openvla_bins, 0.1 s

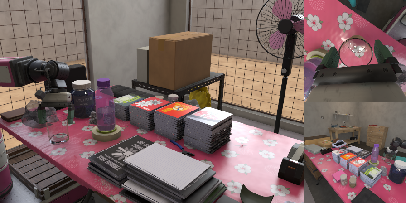R -354 70 1046, -1 100 0, -100 -1 4, 94. Camera 512, 0 -94 -35

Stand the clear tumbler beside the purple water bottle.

128 117 125 128 128 128 255
